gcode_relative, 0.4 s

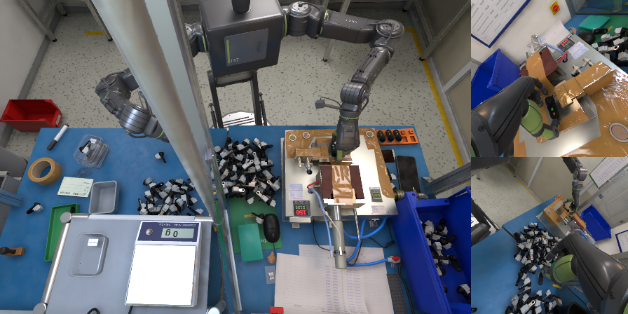R 430 -282 237, 3 0 -100, 7 100 0, 6, tips 15 32 124, 15 62 125, 6 44 74, -10 40 66, -21 38 59. L 530 224 131, -1 1 -100, -97 24 1, 40, tips 15 -9 116, 15 -85 116, 7 -43 74, -10 -40 66, -21 -39 59. Base. Camera 862 -201 1014, -41 7 -91, 23 97 -3

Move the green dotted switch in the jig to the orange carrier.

T1 G91 G1 X0.0 Y0.1 Z0.0 A0.0 B0.0 C0.0 S5.5
T2 G91 G1 X0.3 Y-0.2 Z-0.1 A0.0 B0.0 C0.0 S32.8
T2 M100 (thumb) 0.7 1.4 0.5
T2 M100 (index) 1.2 4.5 -3.2
